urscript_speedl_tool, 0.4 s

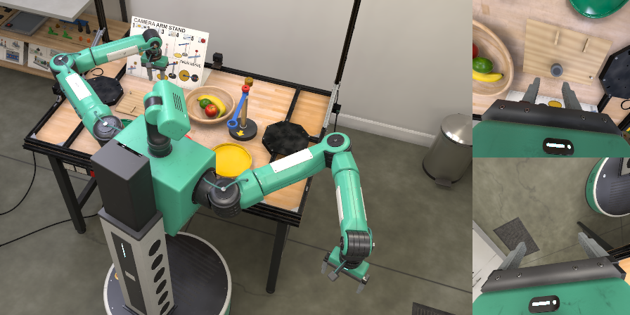R 380 1398 731, 0 100 0, -84 0 55, 110. L -304 1435 1716, 1 100 -1, -96 1 27, 46. Base. Camera 1584, 3 75 66, 100 -4 0

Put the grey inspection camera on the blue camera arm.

speedl(in_tool([0.000, 0.001, -0.001, 0.00, 0.00, 0.00]), a=5) # right
rq_move(0) # right
speedl(in_tool([0.000, 0.040, 0.116, 0.00, 0.00, 0.00]), a=5) # left
rq_move(148) # left
set_base([0.000, 0.000, 0.000])
